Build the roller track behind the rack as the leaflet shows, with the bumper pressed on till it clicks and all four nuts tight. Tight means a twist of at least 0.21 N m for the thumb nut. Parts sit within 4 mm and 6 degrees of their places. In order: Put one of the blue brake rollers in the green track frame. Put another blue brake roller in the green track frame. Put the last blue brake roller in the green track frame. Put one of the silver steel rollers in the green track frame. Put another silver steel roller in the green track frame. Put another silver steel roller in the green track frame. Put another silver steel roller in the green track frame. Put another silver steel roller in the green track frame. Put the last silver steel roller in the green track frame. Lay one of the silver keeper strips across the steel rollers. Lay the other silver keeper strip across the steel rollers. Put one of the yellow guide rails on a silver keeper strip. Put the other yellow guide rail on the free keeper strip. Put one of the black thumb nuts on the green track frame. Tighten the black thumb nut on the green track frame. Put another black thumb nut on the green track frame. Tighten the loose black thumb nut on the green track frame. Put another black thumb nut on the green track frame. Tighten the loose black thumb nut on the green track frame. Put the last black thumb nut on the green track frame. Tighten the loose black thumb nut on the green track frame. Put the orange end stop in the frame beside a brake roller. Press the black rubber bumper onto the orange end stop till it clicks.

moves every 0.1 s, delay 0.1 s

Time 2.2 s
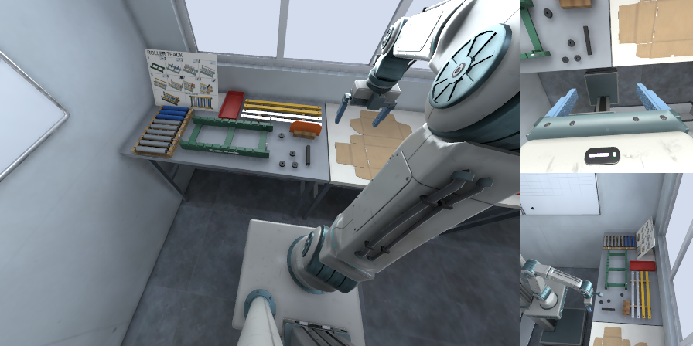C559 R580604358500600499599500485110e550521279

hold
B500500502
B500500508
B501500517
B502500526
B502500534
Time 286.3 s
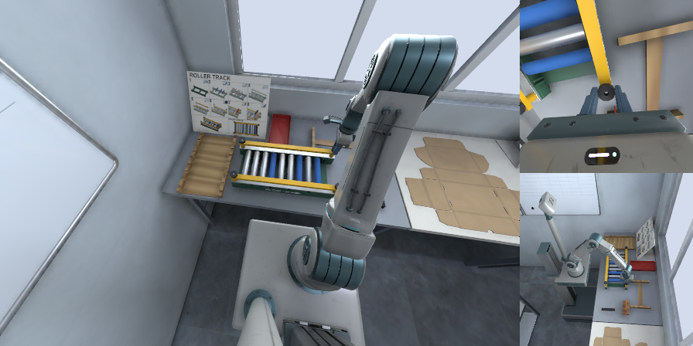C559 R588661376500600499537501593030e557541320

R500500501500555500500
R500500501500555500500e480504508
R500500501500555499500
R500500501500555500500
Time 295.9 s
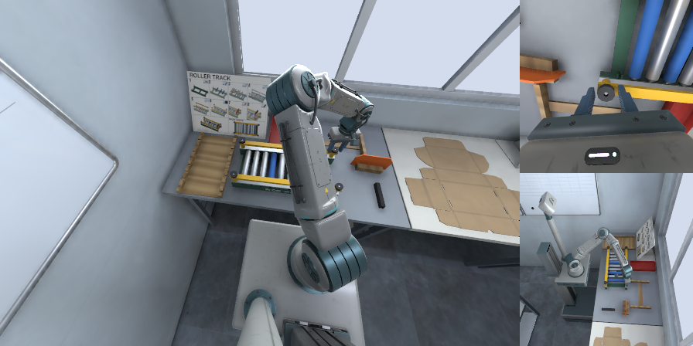C559 R588662376500600499400500493043e519563338

R501500500500447500500
R500499500500445500500
R500499500500445500500e514485492
R500500500500445500500
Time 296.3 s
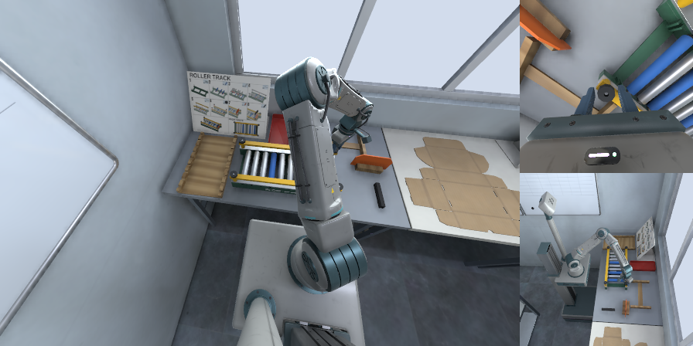C559 R588662376500600499427499431043e524558336

R500500500500445500500
R500499500500445500500
R500499500500445500500e517488492
R500500500500445500500
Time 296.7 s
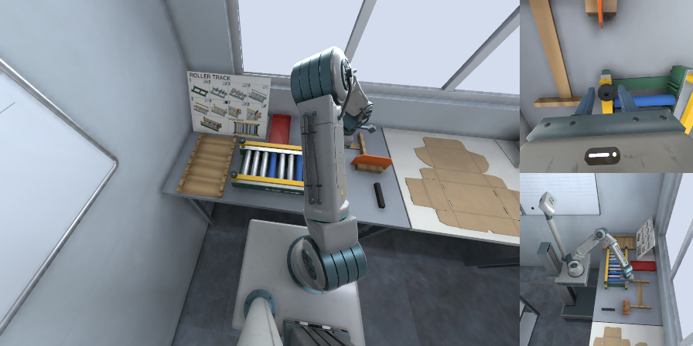C559 R588662376500600499498499400043e531552332

R500500500500445500500
R500499499500445500500
R500500499499445500500
R500500500499445500500e516494494
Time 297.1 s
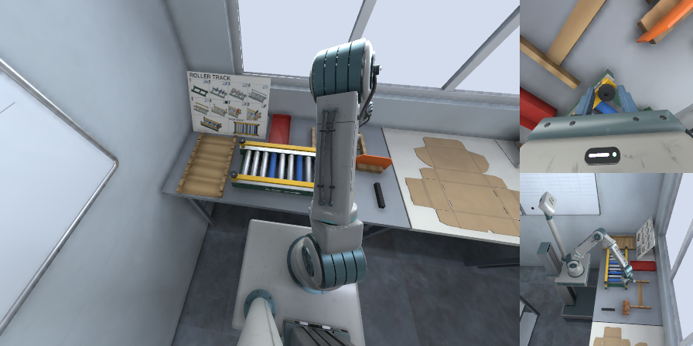C559 R588662376500600500570500429043e539547328

R500500501500445500500
R501499500500445500500
R501499499500445500500
R500500500500445500500
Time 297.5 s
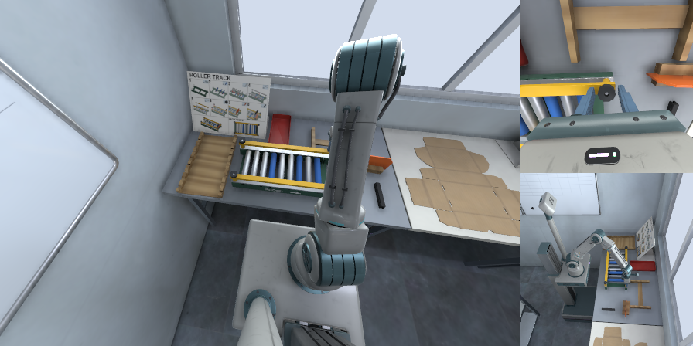C559 R588662376500600499600500501043e546544325

R500500500500445500500e516497494
R500500500500445500500
R500499500500445500500
R500500500500445500500
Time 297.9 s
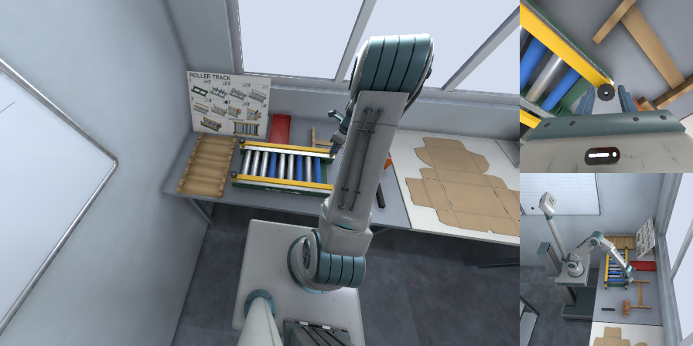C559 R588662376500600499576500565043e554542322

R500500500500445500500
R500500500500445500500
R500500500500446500500e514499495
R501500500500446500500
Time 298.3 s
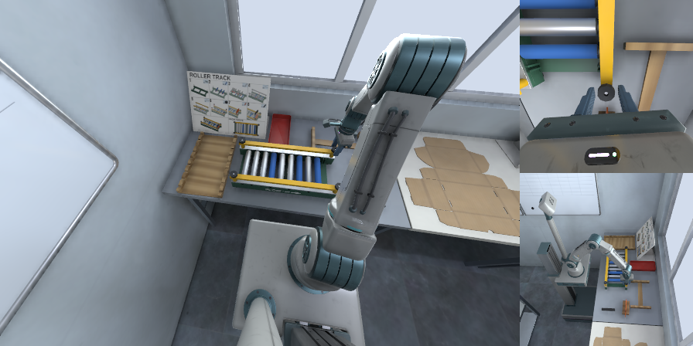C559 R588662376500600499496501600043e561541319

R500500500500445500500
R500500500500448500500
R500500500500467500500
hold
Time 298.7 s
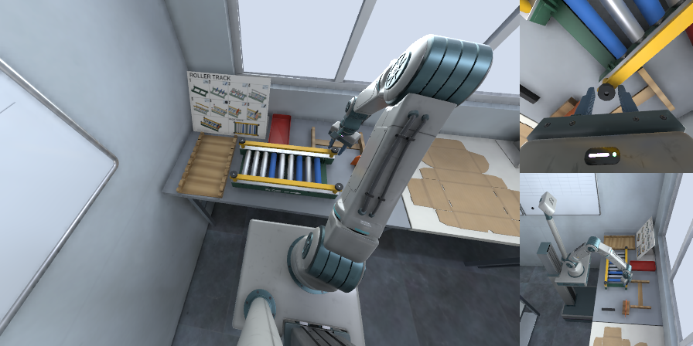C559 R588662376500600499427500568043e568541316

R500500500500498500500
R500500500500500500460
R500500500500500500460
R500500500500501500460
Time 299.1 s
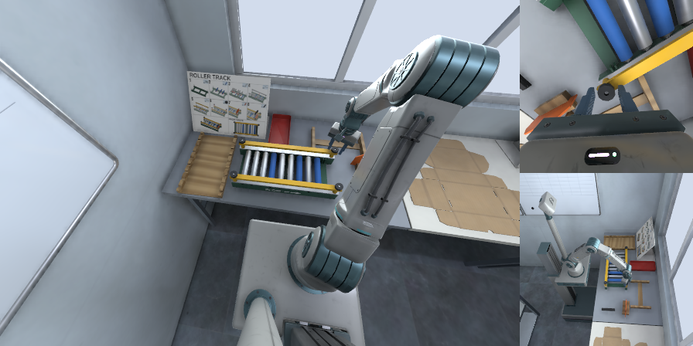C559 R588662376500600499420500559041e569542316

hold
hold
hold
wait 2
R500500499500522500500
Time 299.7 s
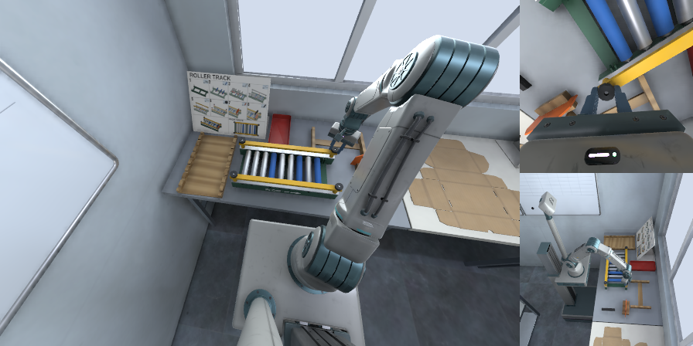C559 R588662376500600499420500560029e569541316

R500500499500544500500
R500500500500554500500
R499500500500555500500e480500507
R499500500500555500500
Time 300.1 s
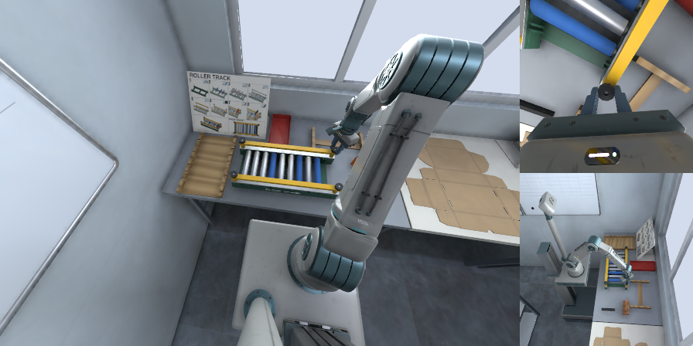C559 R588662376500600499468501595029e565541318

R499500500500555500500
R499500500500555500500
R500500500500555500500
R500500500500555500500e480503508
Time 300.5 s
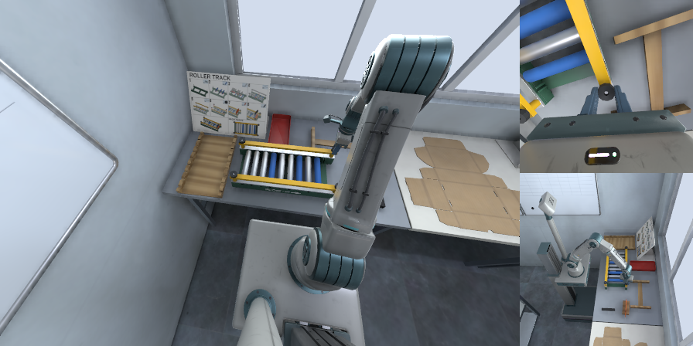C559 R588662376500600499536501593029e557542320

R500500501500555500500
R500500501500555500500
R500500501500555500500
R500500501500555500500
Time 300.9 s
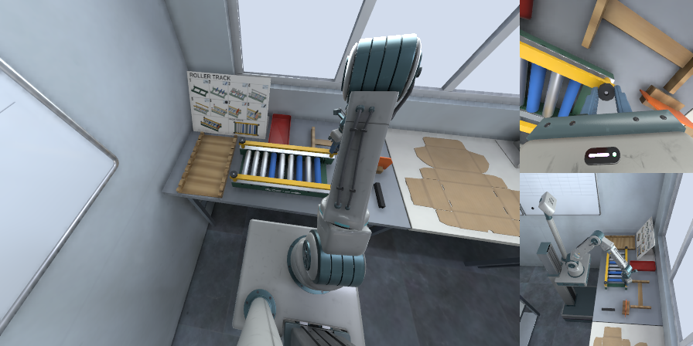C559 R588662376500600499592501539029e550543324

R500500501500555500500
R500500501500555500500e479508509
R500500501500555500500
R500500501500555499500
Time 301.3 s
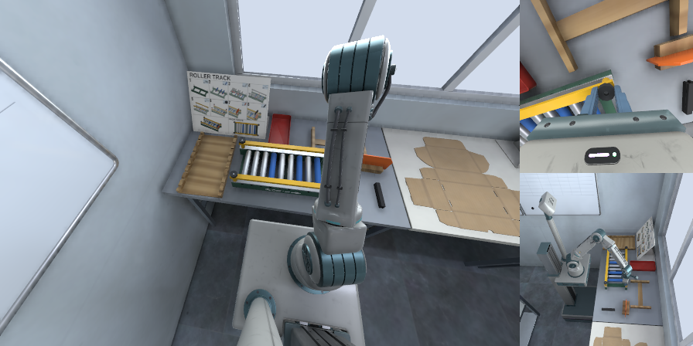C559 R588662376500600499592500461029e542546327

R501500501500555499500
R501500501500555499500
R501500501500555500500e480513509
R501501500500555500500
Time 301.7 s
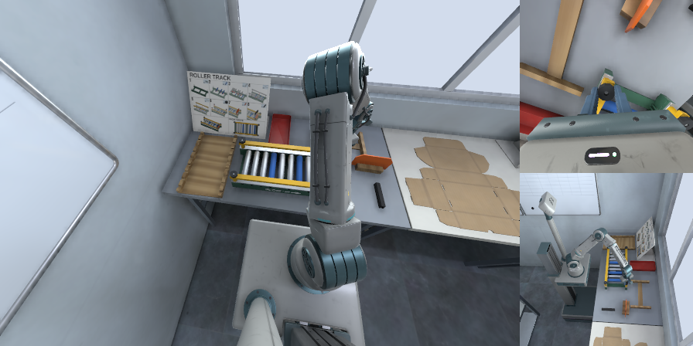C559 R588662376500600499527499404029e535549330

R501501500500555499500
R501501500500555499500
R501501500500555500500
R501501500500555500500e482517509
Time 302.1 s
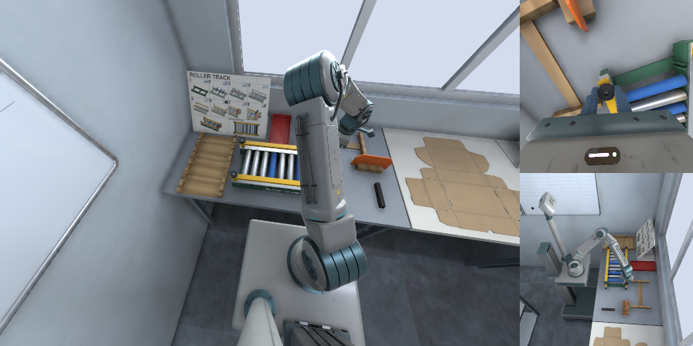C559 R588662376500600499450499413029e527555334

R501501499500555500500
R500501499500556500500
R500501499499552500514
R500501499499533500500
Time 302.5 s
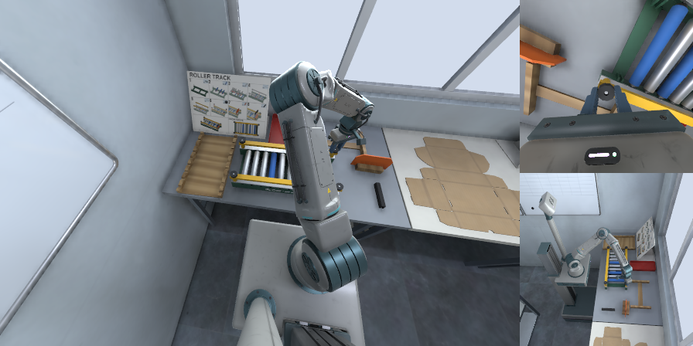C559 R588662376500600500403500475029e521561337

R500501499500513500500
hold
R500500500500496500500
R500500500500477500500e503496499
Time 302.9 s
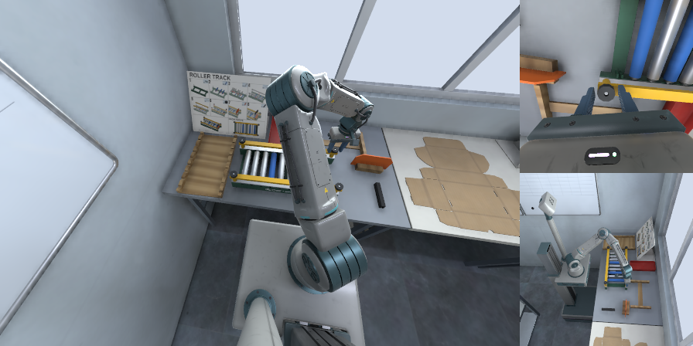C559 R588662376500600500400500495043e519564338

R500500500500457500500
R501500499500447500500
R500499500500445500500
R500499500500445500500
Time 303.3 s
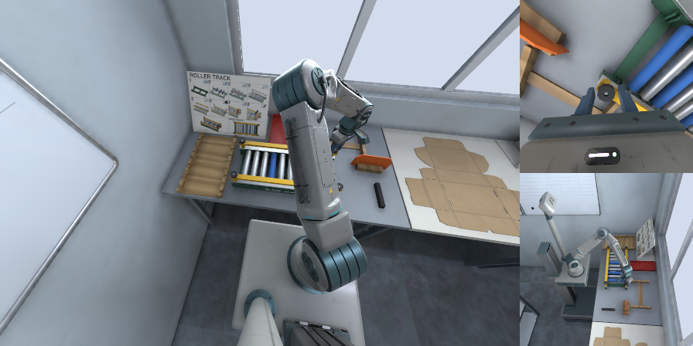C559 R588662376500600499421499439043e522560337

R500499500500445500500e515487493
R501500500500445500500
R500500500500445500500
R500500500500445500500
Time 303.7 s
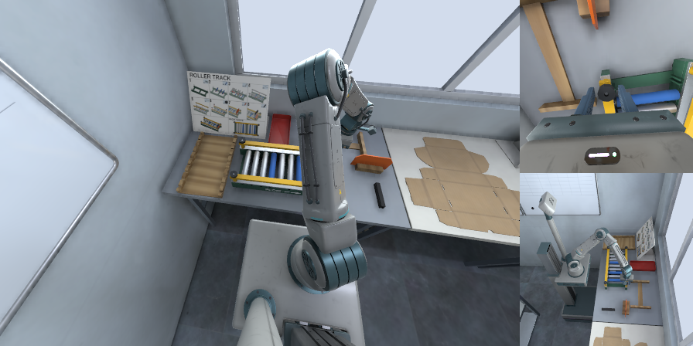C559 R588662376500600499489499401043e529554333

R500499499500445500500
R500499500500445500500
R500499500500445500500e516492493
R500500500500445500500
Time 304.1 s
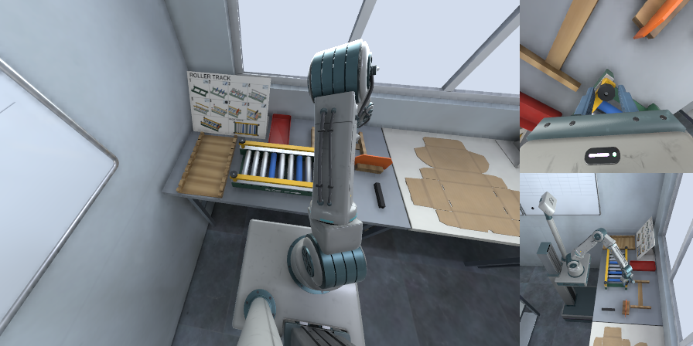C559 R588662376500600499555500417043e537548329

R500500500500445500500
R501500500500445500500
R501499500500445500500
R500500500500445499500
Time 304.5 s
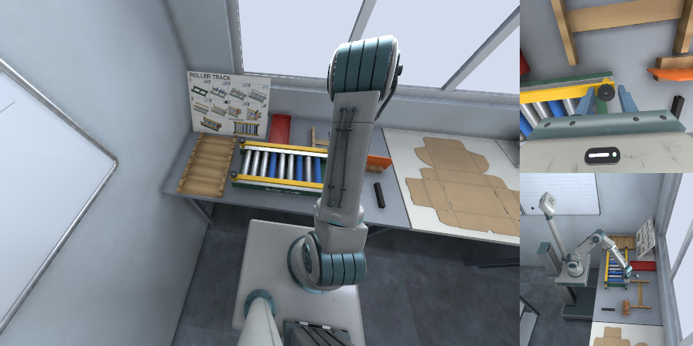C559 R588662376500600499600500491043e544545326

R500500500500445499500
R500500500500445500500e515496494
R500499500500446500500
R500499500500446500500
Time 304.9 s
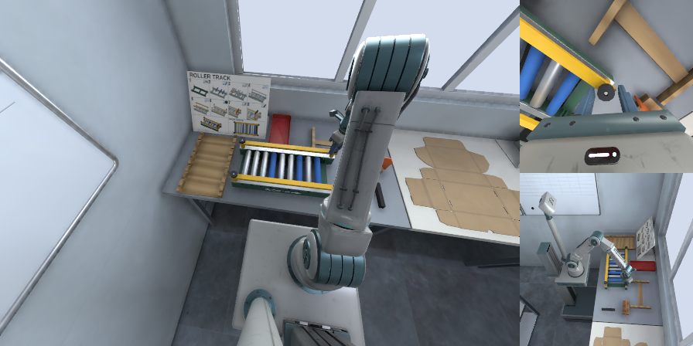C559 R588662376500600499576500565043e552543323

R500500500500445500500
R500500500499445500500
R500500500500445500500
R500500500500445500500
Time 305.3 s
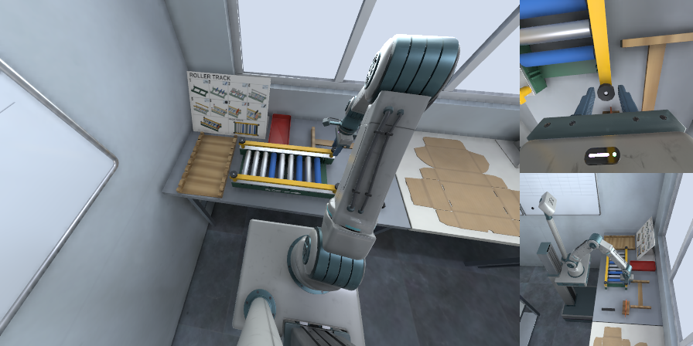C559 R588662376500600499516501599043e559542320

R500500499500445500500e514500494
R500500500500445500500
R500500500500449500500
R501500500500467500500
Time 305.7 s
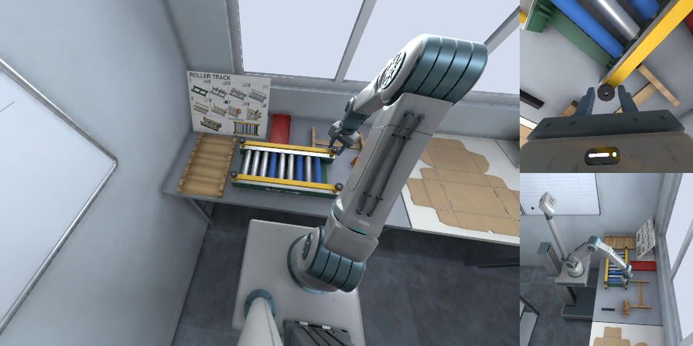C559 R588662376500600499433501574043e566541317

R500500500
hold
R499500500500500500460
R500500500500500500460
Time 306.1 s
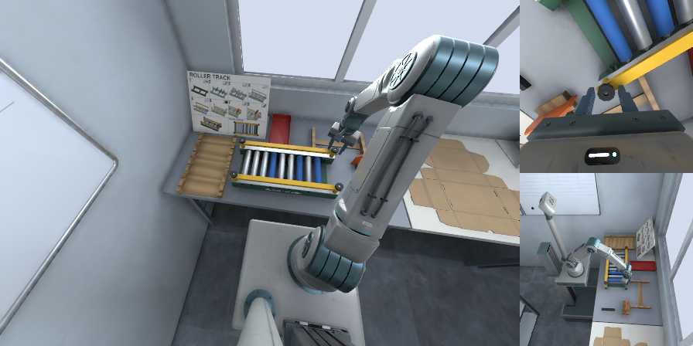C559 R588662376500600499420501560043e569541316

R500500500500500500466
hold
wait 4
R500500500500522500500
R500500500500544500500
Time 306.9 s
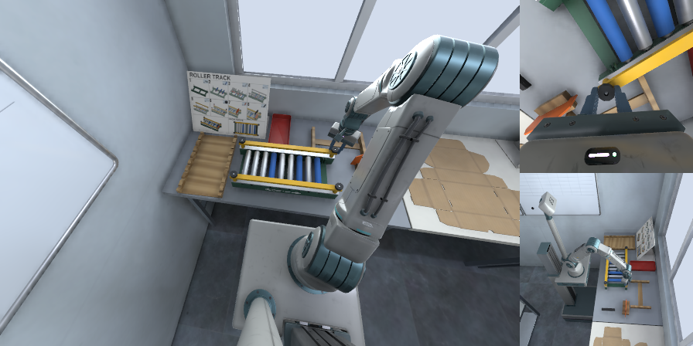C559 R588662376500600499420501560029e569541316

R500500500500554500500
R500500500500554500500e481500508
R500500500500554500500
R500500500500554500500
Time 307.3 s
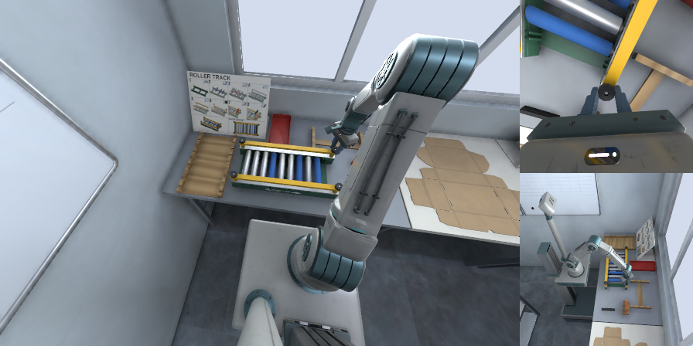C559 R588662376500600499476501597029e562541319

R500500500501554500500
R500500500501555500500
R500500500500555500500
R500500500500554500500e480504508
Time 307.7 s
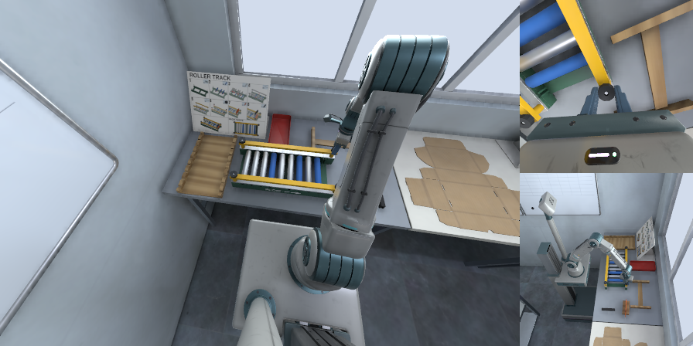C559 R588662376500600499552501585029e556542321

R500500501500554500500
R500500501500554500500
R500500501500554500500
R500500501500554500500
